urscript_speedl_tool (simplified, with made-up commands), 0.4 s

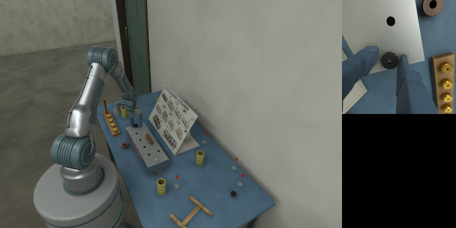R -244 920 1107, 0 100 1, -100 0 8, 39. Base. Camera 1009, 1 60 80, 100 -1 0

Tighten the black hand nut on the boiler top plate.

speedl(in_tool([0.033, -0.014, 0.000, -0.01, 0.01, -2.01]), a=5)
rq_move(144)
set_base([0.000, 0.000, 0.000])
